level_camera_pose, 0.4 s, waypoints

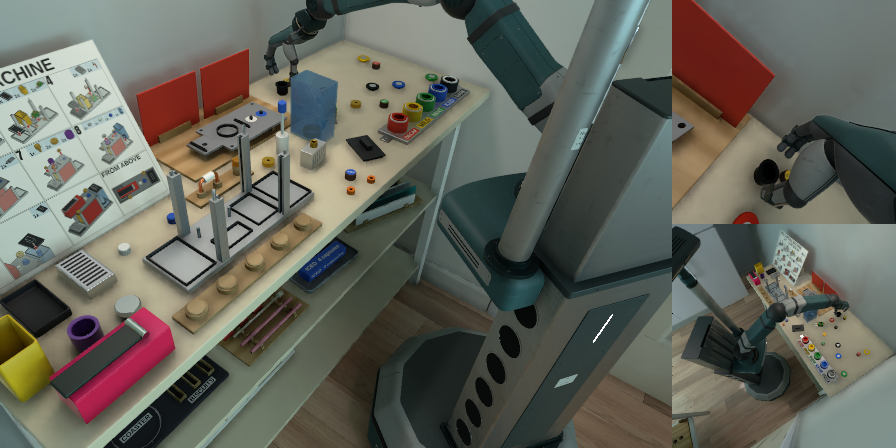R -100 575 1219, 0 100 0, -74 -1 67, 51, tips 15 14 124, 24 79 125, 7 80 125. Base. Camera 1471, 4 66 75, 100 -7 0
R475644555500600500426499567051t500500500i500500500m500500500 B500500500

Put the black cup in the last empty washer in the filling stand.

R475650555500600501426499567051
